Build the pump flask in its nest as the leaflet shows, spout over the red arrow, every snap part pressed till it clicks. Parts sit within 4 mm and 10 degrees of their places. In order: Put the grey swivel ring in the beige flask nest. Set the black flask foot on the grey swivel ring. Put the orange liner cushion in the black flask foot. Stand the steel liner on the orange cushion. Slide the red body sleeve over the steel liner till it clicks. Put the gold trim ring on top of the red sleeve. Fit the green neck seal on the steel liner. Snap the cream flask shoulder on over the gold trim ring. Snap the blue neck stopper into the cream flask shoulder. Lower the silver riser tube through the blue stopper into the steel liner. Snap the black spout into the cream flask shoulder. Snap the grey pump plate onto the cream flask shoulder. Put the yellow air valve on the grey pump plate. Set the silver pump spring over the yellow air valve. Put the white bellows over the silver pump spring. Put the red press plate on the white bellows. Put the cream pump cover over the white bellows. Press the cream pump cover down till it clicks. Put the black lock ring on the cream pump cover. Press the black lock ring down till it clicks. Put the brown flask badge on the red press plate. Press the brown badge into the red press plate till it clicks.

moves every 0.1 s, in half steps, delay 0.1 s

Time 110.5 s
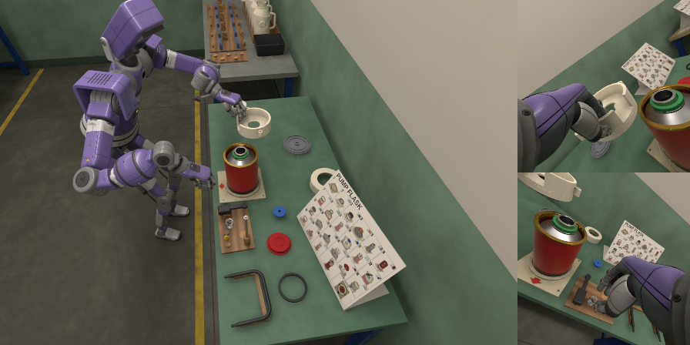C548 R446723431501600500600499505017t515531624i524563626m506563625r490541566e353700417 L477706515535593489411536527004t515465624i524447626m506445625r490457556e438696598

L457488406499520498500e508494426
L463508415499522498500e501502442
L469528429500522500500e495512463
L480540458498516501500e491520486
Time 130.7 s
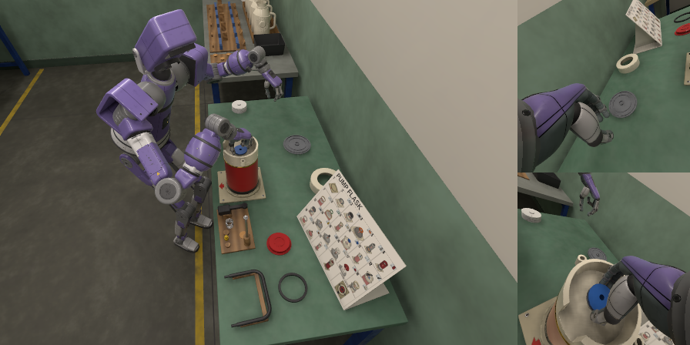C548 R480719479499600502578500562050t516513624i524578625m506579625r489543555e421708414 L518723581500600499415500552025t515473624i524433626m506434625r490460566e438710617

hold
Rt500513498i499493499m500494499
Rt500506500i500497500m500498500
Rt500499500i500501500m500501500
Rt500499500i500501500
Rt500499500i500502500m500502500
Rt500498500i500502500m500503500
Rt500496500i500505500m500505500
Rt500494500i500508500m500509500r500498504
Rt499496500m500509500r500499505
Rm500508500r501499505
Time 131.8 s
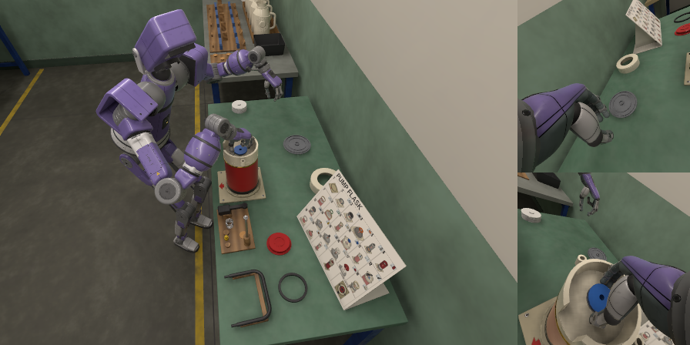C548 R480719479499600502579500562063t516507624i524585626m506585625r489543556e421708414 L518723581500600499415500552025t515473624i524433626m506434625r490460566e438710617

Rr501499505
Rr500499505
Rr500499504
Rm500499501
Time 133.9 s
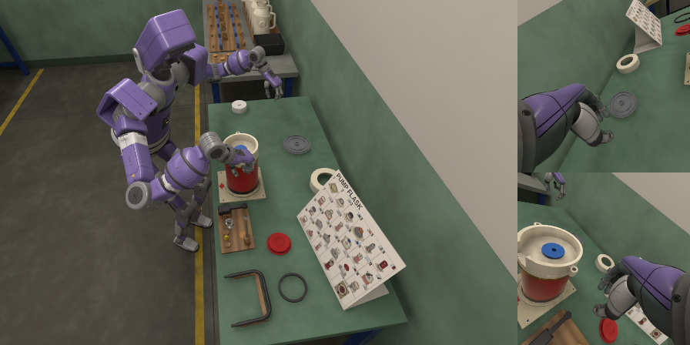C548 R484707432500600501587500550027t515525624i524566625m506567625r490540566e405696398 L518723581500600499415500552025t515473624i524433626m506434625r490460566e437710617

R509524390498512501500
R507530396498512501500
R506536401497510499500
R504542431497508499500
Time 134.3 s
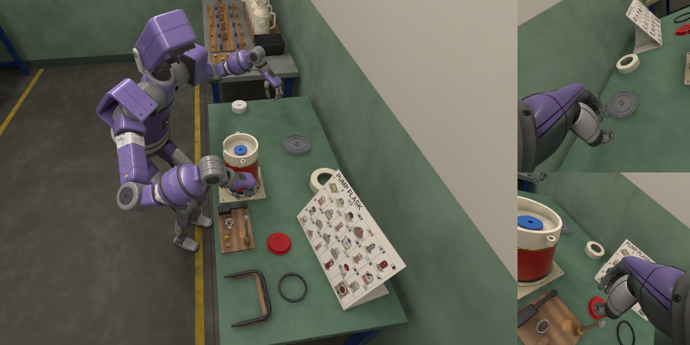C548 R486712408499600501591500542026t515526624i524567625m506568625r490540566e399695396 L518723581500600499415500552025t515473624i524433626m506434625r490460566e437710617

R501546468
R501534490
hold
hold
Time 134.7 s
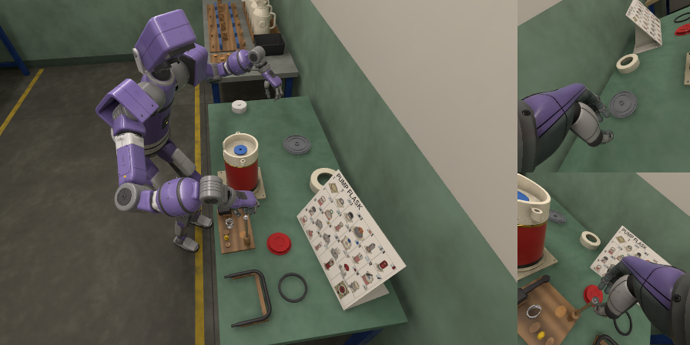C548 R487720399500600500592500539026t515526624i524567625m506568625r490540566e397696396 L518723581500600499415500552025t515473624i524433626m506434625r490460566e438710617

hold
hold
R504514500
R507528500502500499500
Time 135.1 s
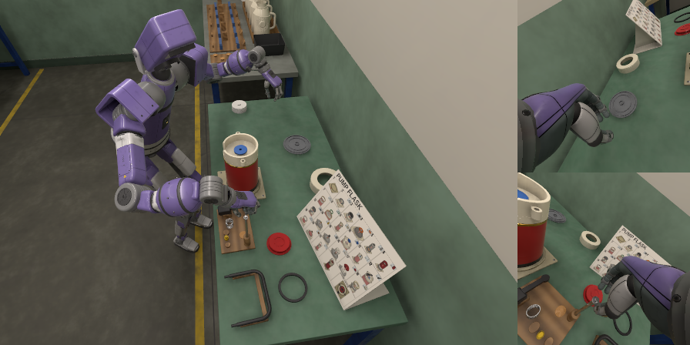C548 R487720399500600500592500539026t515526624i524567625m506568625r490540566e397696396 L518723581500600499415500552025t515473624i524433626m506434625r490460566e438710617

R506536501
R503540501
R501540502
R500534500
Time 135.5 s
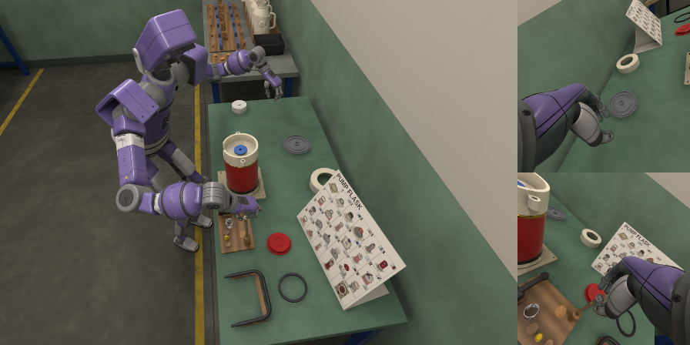C548 R488728399500600501592500539026t515526624i524567625m506568625r490540566e397699397 L518723581500600499415500552025t515473624i524433626m506434625r490460566e438710617

R500522500
hold
hold
Rt500503500i500497500m500497500
Rt500505500i500495500m500495500
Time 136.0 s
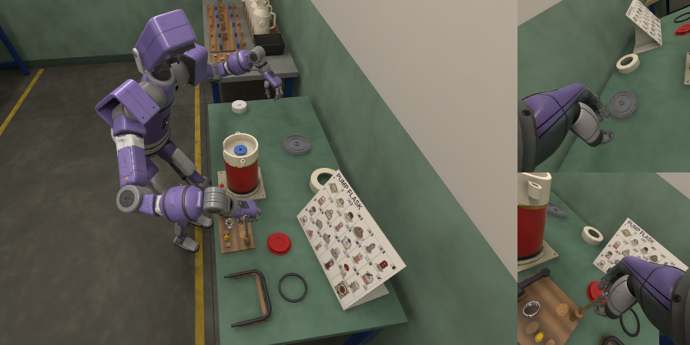C548 R488733399500600500592500539026t515526624i524567625m506568625r490540566e397701398 L518723581500600499415500552025t515473624i524433626m506434625r490460566e438710617

Rt500505500i500495500m500495500
Rt500504500i500495500m500495500
Rt500504500i500495500m500495500
Rt500504500i500494500m500495500
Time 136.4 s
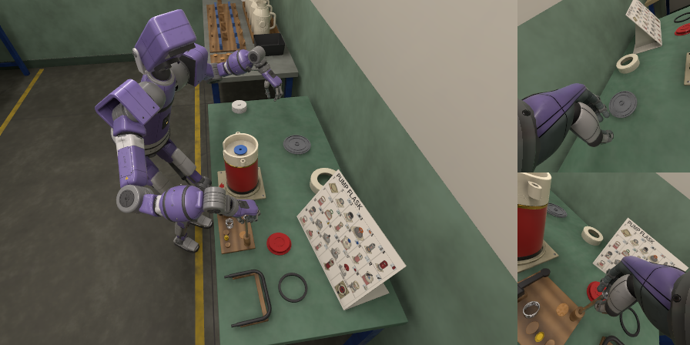C548 R488733399500600500592500539015t515532624i524562626m506562625r490540566e397701398 L518723581500600499415500552025t515473624i524433626m506434625r490460566e438710617

Rt500504500i500494500m500495500
Rt500505500i500494500m500495500
Rt499505500i500494500m500494500
Rt500501499i500498499m500499499
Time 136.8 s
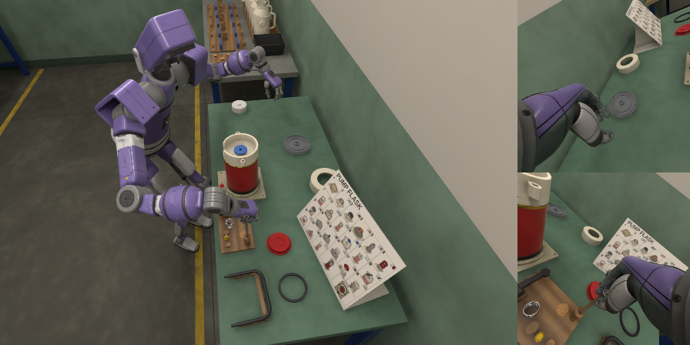C548 R488733399500600500592500539004t515536625i524555626m506556626r490540566e397701398 L518723581500600499415500552025t515473624i524433626m506434625r490460566e438710617

Rt500505498i499497498m500498498
Rt501511496i498497498m500497497r500500497
Rt501512496i499496498m500495498
Ri499495498r500500497
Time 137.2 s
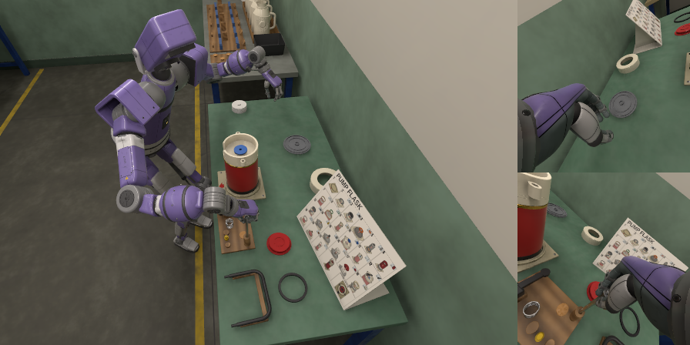C548 R488733399500600500592500539001t515538624i523553625m506555625r490541564e397701398 L518723581500600499415500552025t515473624i524433626m506434625r490460566e438710617

Ri499494498r500500497
Rm499494497
Rr500500497
hold
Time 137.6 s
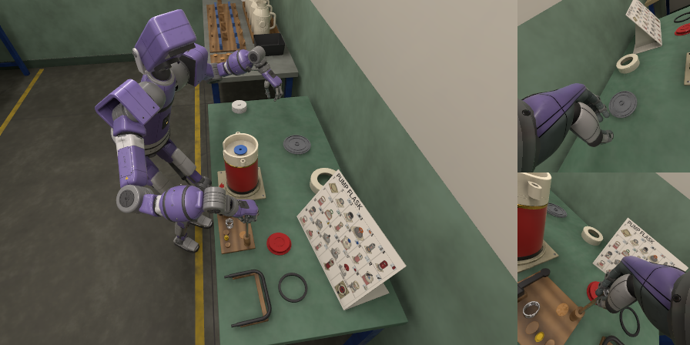C548 R488733399500600500592500539000t515538624i524553625m506554625r490541561e396701398 L518723581500600499415500552025t515473624i524433626m506434625r490460566e438710617

Rm500495498r500501497
hold
R500494500
R500486500t501510497r500501499
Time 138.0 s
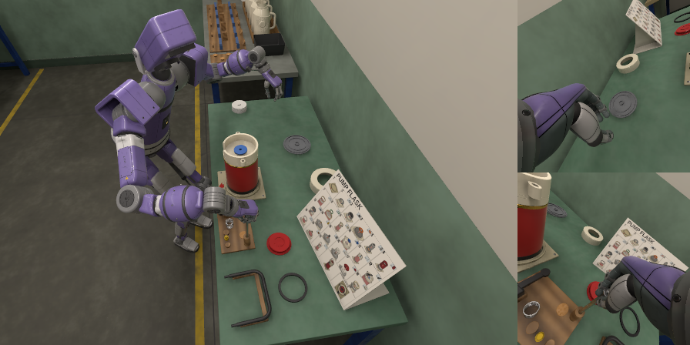C548 R488733399500600500592500539000t515538624i524553625m506554625r490541557e396701398 L518723581500600499415500552025t515473624i524433626m506434625r490460566e438710617

R500474500
R500466500
R500458500
R500450500
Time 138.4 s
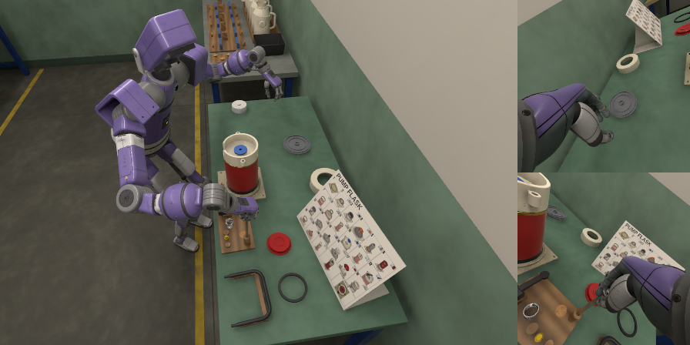C548 R488728399500600500592500539000t515538624i524553625m506554625r490542557e397699397 L518723581500600499415500552025t515473624i524433626m506434625r490460566e438710617

R499444503500498500500
R499438510500496500500
R498432520500492500500
R498428527500488500500
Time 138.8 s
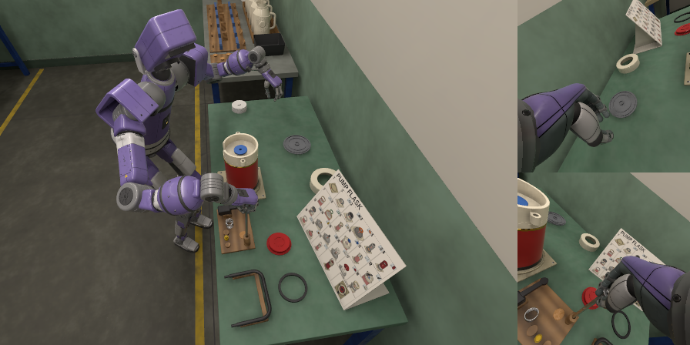C548 R488716400500600500591500540000t515539624i524553625m506554625r490542557e400695396 L518723581500600499415500552025t515473624i524433626m506434625r490460566e438710617

R497426540501484502500
R496422550501482502500
R495420560500480500500
R495422567500478500500
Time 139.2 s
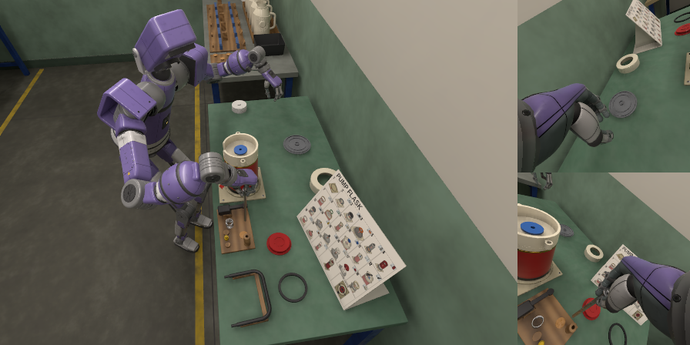C548 R487699408500600500586500550000t515539624i524553625m506554625r490542557e406690395 L518723581500600499415500552025t515473624i524433626m506434625r490460566e437710617

R494426573500478500500
R494430577501478502500
R495434581501478502500e543460508
R495438581500478500500e538454507
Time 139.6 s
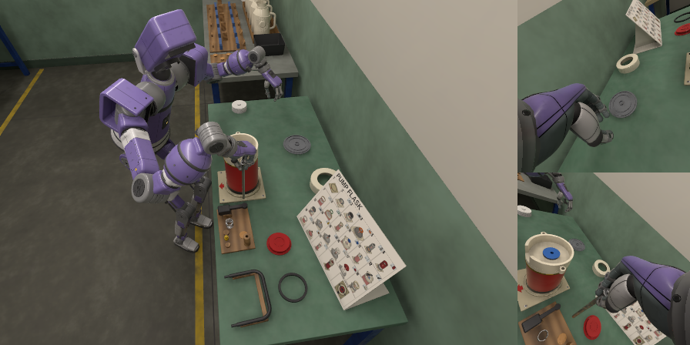C548 R486681426500600500576500566000t515539624i524553625m506554625r490542557e418681398 L518723581500600499415500552025t515473624i524433626m506434625r490460566e438710617

R494442587500478500500e536450508
R493448590501478502500e539452513
R493452590503478501500e544462522
R492458592502478499500
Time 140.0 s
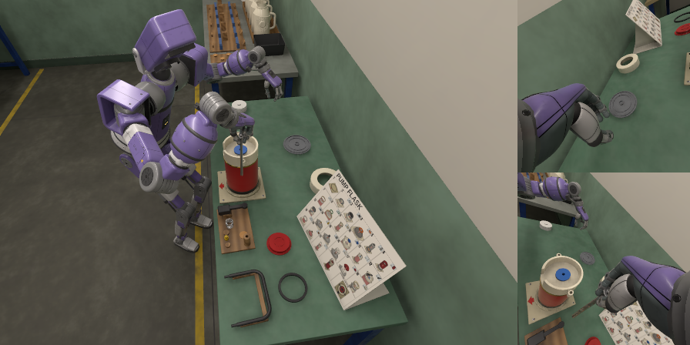C548 R484669445499600499564501577000t515539624i524553625m506554625r490542557e427671401 L518723581500600499415500552025t515473624i524433626m506434625r490460566e438710617

R494466599500476500500e548468531
R494476599500476500500e543464530
R493492590502480499500e538480530
R494506580502482499500e536498531
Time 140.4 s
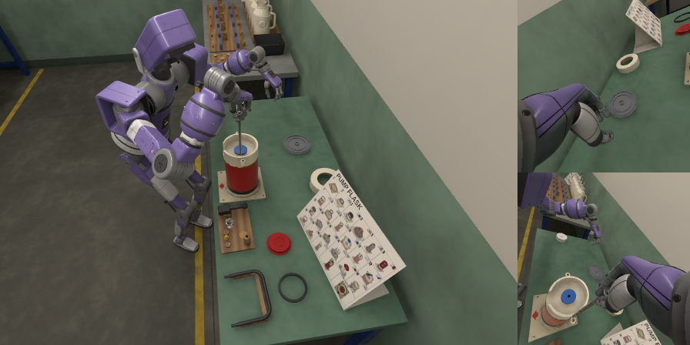C548 R482662466500600499549501587000t515539624i524553625m506554625r490542557e436665408 L518723581500600499415500552025t515473624i524433626m506434625r490460566e437710617

R495522563501484502500e524510523
R496532550501486502500e519518519
R499536532502492499500
R501534516502496499500
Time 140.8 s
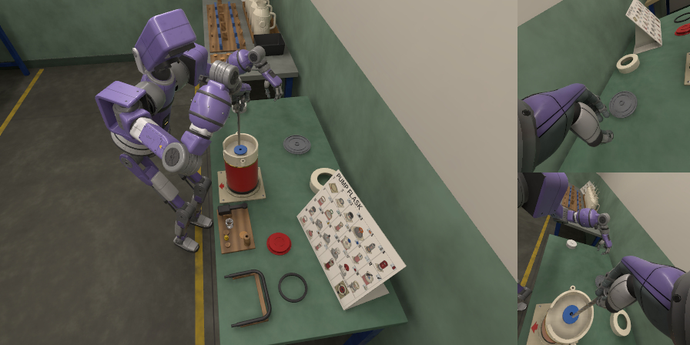C548 R481666478499600499540501592000t515539624i524553625m506554625r490542557e440666412 L518723581500600499415500552025t515473624i524433626m506434625r490460566e438710617

R499526506
R498518501
R500510500
hold
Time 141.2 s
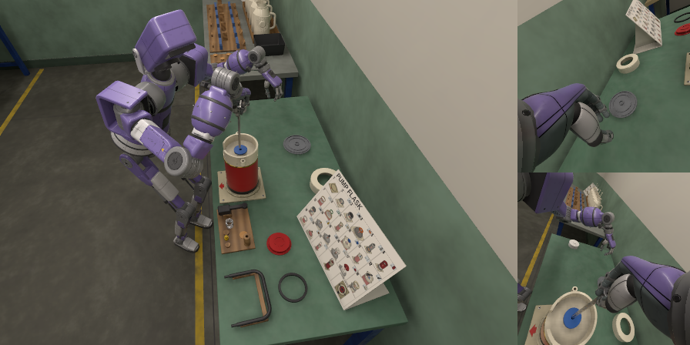C548 R481672480500600500538500592000t515539624i524553625m506554625r490542557e440671412 L518723581500600499415500552025t515473624i524433626m506434625r490460566e438710617

hold
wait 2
R502502499t502510497r500501499
R503506498
R503508498
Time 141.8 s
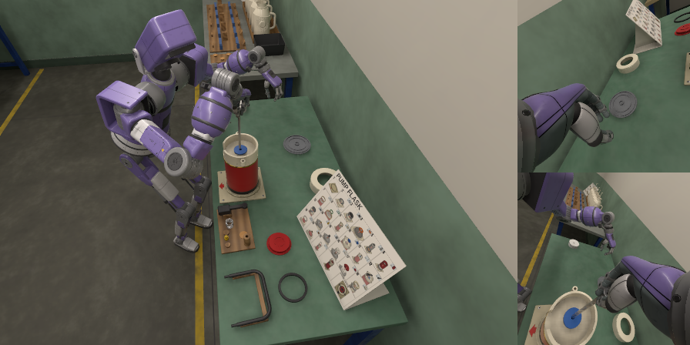C548 R481673480500600500538500592000t516539624i524553625m506554625r490543556e440671412 L518723581500600499415500552025t515473624i524433626m506434625r490460566e438710617

R502510499
R500512500t500506498i499496499m500497499
R499512498
R499510498
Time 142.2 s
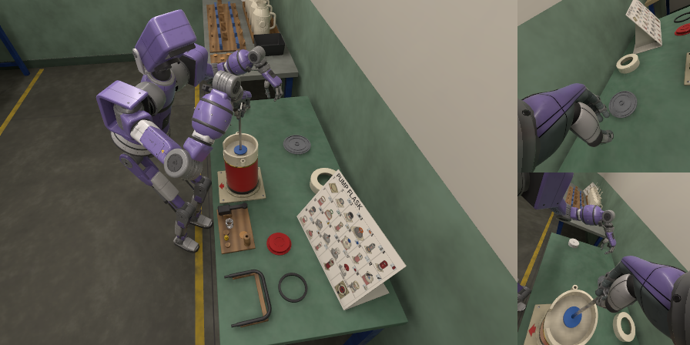C548 R481675480500600500538500592000t516539624i524553626m506554625r490543556e439673411 L518723581500600499415500552025t515473624i524433626m506434625r490460566e438710617

R500510500
R500510500
hold
hold
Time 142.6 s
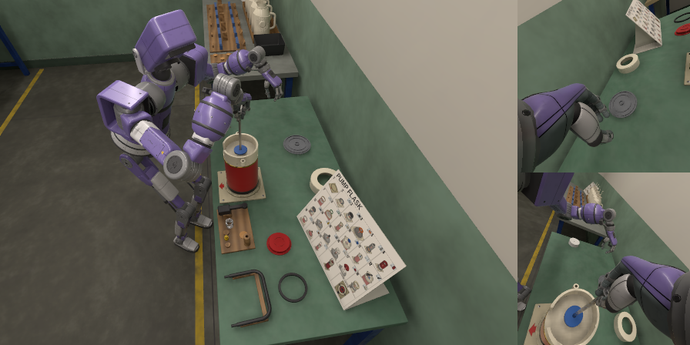C548 R481677480500600500538500592000t516538624i524553626m507554625r490543556e439674411 L518723581500600499415500552025t515473624i524433626m506434625r490460566e438710617

hold
R500522500
R500548500
R499572498
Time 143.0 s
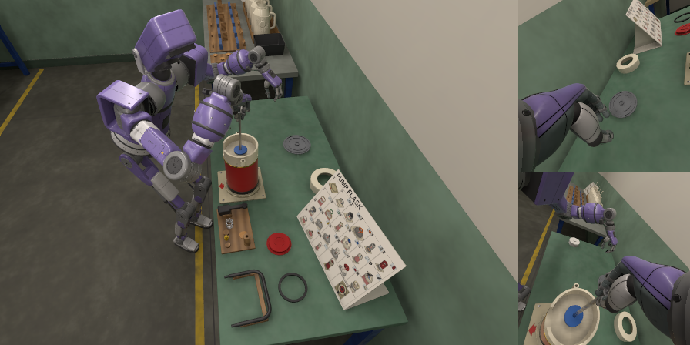C548 R481679480500600500538500592000t516538624i524553626m507554625r490543556e438676411 L518723581500600499415500552025t515473624i524433626m506434625r490460566e438710617

R498586497
R499590498
R499592498
R499586498
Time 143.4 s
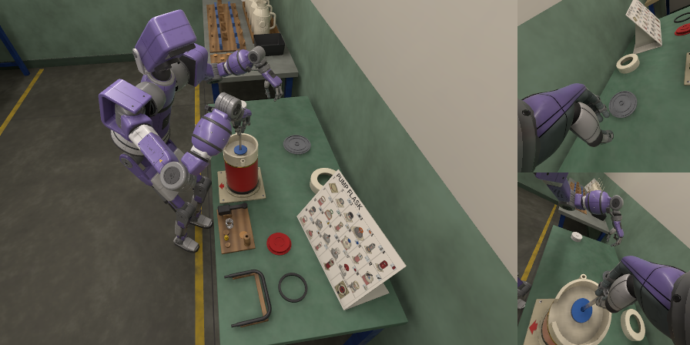C548 R481700479500600500538500592000t516538624i524553626m507554625r490543556e431689409 L518723581500600499415500552025t515473624i524433626m506434625r490460566e438710617

R499576498
R499558498
R499538498
R500520500
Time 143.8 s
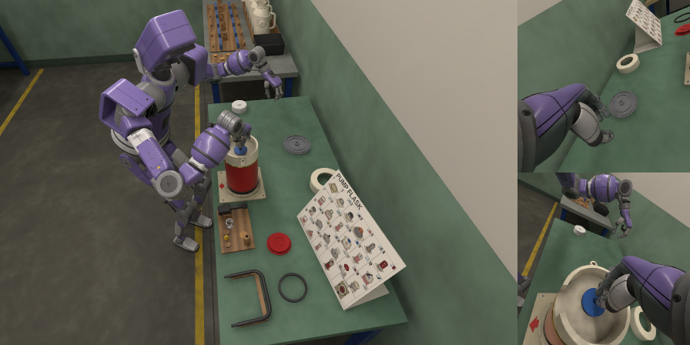C548 R481713479500600500538500592000t516538624i524553626m507554625r490543556e427696409 L518723581500600499415500552025t515473624i524433626m506434625r490460566e438710617

hold
hold
hold
Rt500504499i499498499m500498499
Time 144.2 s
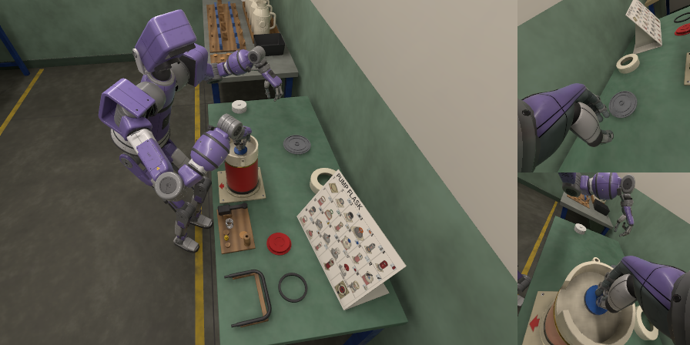C548 R481716479500600500538500592000t516538624i524553626m507554625r490543556e426697409 L518723581500600499415500552025t515473624i524433626m506434625r490460566e438710617

Rt500501500i500499500m500499500
Rt500499500i500501500m500501500
Rt500498500i500502500m500502500
Rt500498500i500503500m500503500
Rt500497500i500503500m500503500
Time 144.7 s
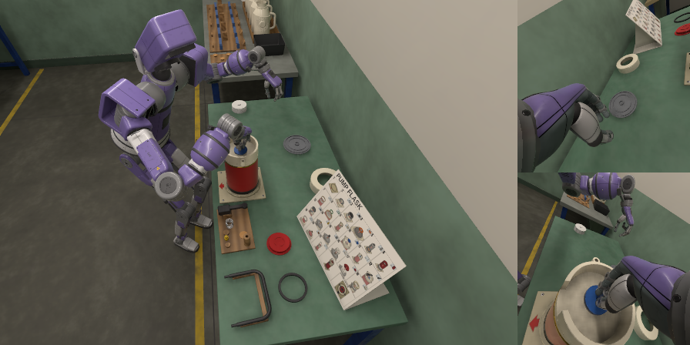C548 R481716479500600500538500592003t516536625i525554626m507555626r490543556e426697409 L518723581500600499415500552025t515473624i524433626m506434625r490460566e438710617

Rt500492500i500511500m500509500r500498504
Rt500492500r500497506
Ri499507500r500497507
Rt500499500r500499506
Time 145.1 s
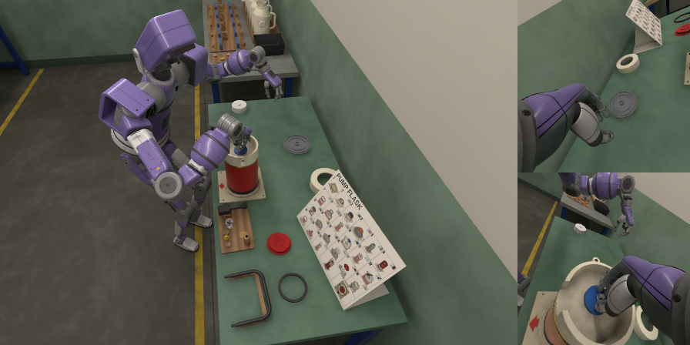C548 R481716479500600500538500592021t515528625i524565626m507564626r490541560e426697409 L518723581500600499415500552025t515473624i524433626m506434625r490460566e438710617

hold
hold
Rr500500501
Rr500500501
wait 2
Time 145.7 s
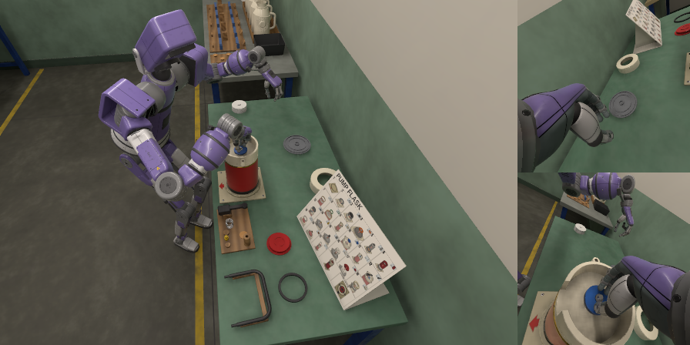C548 R481716479500600500538500592022t516528625i524566626m507565626r490540566e426697409 L518723581500600499415500552025t515473624i524433626m506434625r490460566e438710617

R500480500
R497458499t499499500i500502500m500502500
R493446493500498500500t499494500i500506500m500506500
R485446481e500464486
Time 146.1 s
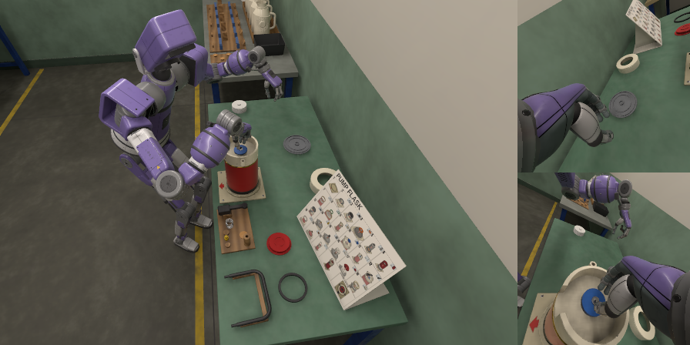C548 R480710479500600500538500592024t515527625i524567626m507566626r490540566e427695408 L518723581500600499415500552025t515473624i524433626m506434625r490460566e438710617

R468454454500496500500t500496500
R452472428500492500500
R448490410500490500500
R455506403498488501500
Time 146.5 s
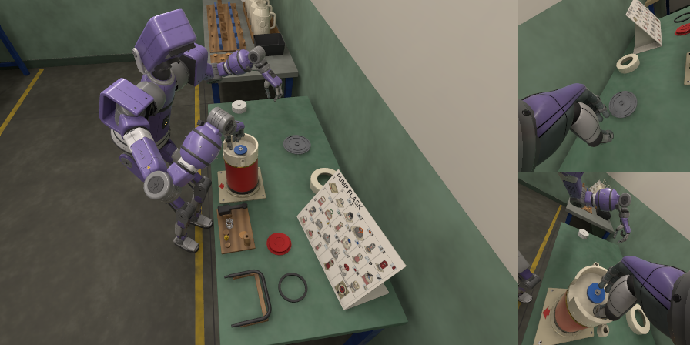C548 R473702467501600500534500594034t515522625i524571626m507571626r490540566e421689402 L518723581500600499415500552025t515473624i524433626m506434625r490460566e437710617

R469530403499486503500
R484550408499484503500
R499572425498482501500
R511588439500480500500
